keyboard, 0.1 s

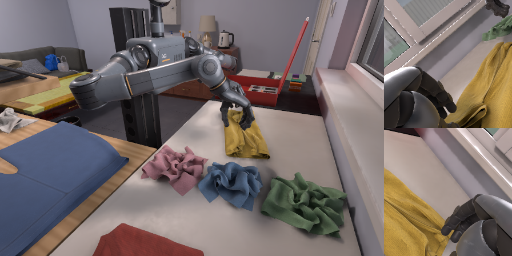R 146 320 642, 1 100 1, 100 -1 3, 35, tips 16 21 124, 26 72 125, 6 73 124, -15 73 121. L 197 363 919, 28 93 -26, -69 38 61, 15, tips 17 -32 123, 25 -63 125, 6 -64 125, -14 -64 121. Base. Camera 1199, 0 47 88, 100 0 0

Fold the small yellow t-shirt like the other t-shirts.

L> d1 f4 s2 z3
